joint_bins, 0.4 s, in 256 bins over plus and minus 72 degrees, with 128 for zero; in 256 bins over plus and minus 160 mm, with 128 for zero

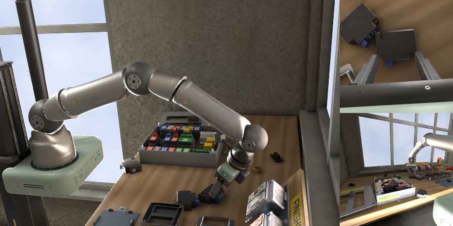R joints 4 63 -7 58 15 89 13, 617 -36 46, -45 21 -87, 43 90 0, 64. Torso joints 550. Camera 779 -1079 703, -26 90 -36, 97 25 -7

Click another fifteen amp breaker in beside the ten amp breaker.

128 132 128 128 128 125 127 149 128
